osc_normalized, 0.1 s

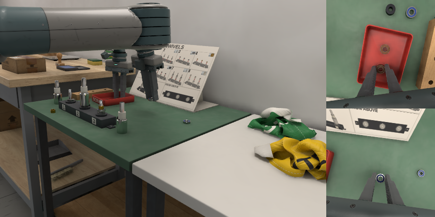R 711 -150 73, 22 1 -98, 5 -100 0, 27. L 722 98 19, 0 0 -100, -32 95 0, 26. Base. Camera 47 -940 323, 65 71 -28, 74 -67 4

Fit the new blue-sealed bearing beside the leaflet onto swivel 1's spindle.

[-0.103, 0.106, 0.021, -0.001, 0.000, 0.034, 1.00, 0.000, 0.000, 0.000, 0.000, 0.000, 0.000, 0.99, 0.000, 0.000, 0.000]
